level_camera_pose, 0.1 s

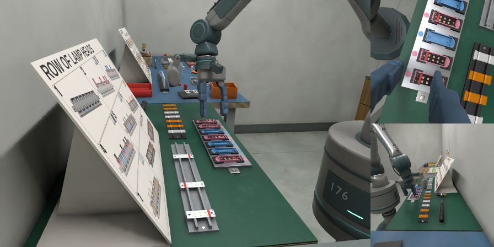R 72 271 809, 3 95 -33, -99 -2 -14, 49. Base. Camera 310, 1 35 94, 100 -2 0
R518568452503595467401498486049 B500500500

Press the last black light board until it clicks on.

R514567452491599493401490487049
